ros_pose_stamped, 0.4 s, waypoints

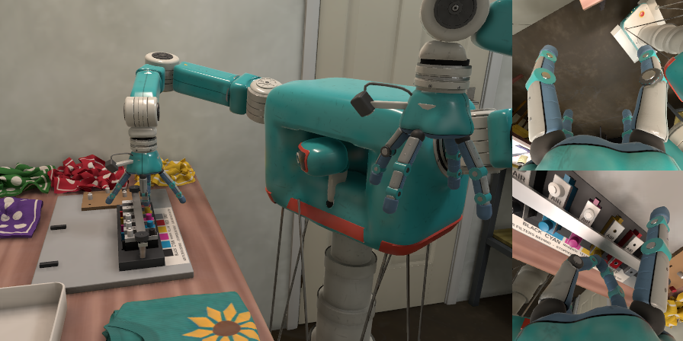R 377 -319 92, 0 1 -100, -55 -83 -1, 0, tips 0 -2 121, 85 0 117, 0 4 122, -84 0 118. L 317 332 301, 1 1 -100, 0 -100 -1, 126, tips 0 73 123, 73 0 123, 0 -73 123, -73 0 123. Base. Camera 817 598 488, -62 -73 -30, -77 64 3
right_pose: {position: {x: 0.3772, y: -0.3194, z: 0.0921}, orientation: {x: -0.957, y: 0.290, z: 0.000, w: 0.005}}
right_gripper: {position: 0.0000}
right_thumb: {thumb_x: 0.0000, thumb_y: -0.0024, thumb_z: 0.1210}
right_index: {index_x: 0.0854, index_y: 0.0000, index_z: 0.1172}
right_middle: {middle_x: 0.0000, middle_y: 0.0040, middle_z: 0.1219}
right_ring: {ring_x: -0.0842, ring_y: 0.0000, ring_z: 0.1178}
left_pose: {position: {x: 0.3168, y: 0.3324, z: 0.3013}, orientation: {x: -1.000, y: 0.001, z: -0.004, w: 0.004}}
left_gripper: {position: 0.1261}
left_thumb: {thumb_x: 0.0000, thumb_y: 0.0727, thumb_z: 0.1231}
left_index: {index_x: 0.0728, index_y: 0.0000, index_z: 0.1231}
left_middle: {middle_x: 0.0000, middle_y: -0.0728, middle_z: 0.1231}
left_ring: {ring_x: -0.0728, ring_y: 0.0000, ring_z: 0.1231}
base: {forward: 0.0000, left: 0.0000, turn_left: 0.000}

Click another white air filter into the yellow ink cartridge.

right_pose: {position: {x: 0.3765, y: -0.3207, z: 0.0983}, orientation: {x: -0.957, y: 0.290, z: 0.000, w: 0.005}}
right_gripper: {position: 0.0001}
right_thumb: {thumb_x: 0.0000, thumb_y: 0.0171, thumb_z: 0.1040}
right_index: {index_x: 0.0860, index_y: 0.0000, index_z: 0.1169}
right_middle: {middle_x: 0.0000, middle_y: -0.0265, middle_z: 0.0919}
right_ring: {ring_x: -0.0828, ring_y: 0.0000, ring_z: 0.1185}
left_pose: {position: {x: 0.3166, y: 0.3326, z: 0.3009}, orientation: {x: -1.000, y: 0.001, z: -0.004, w: 0.004}}
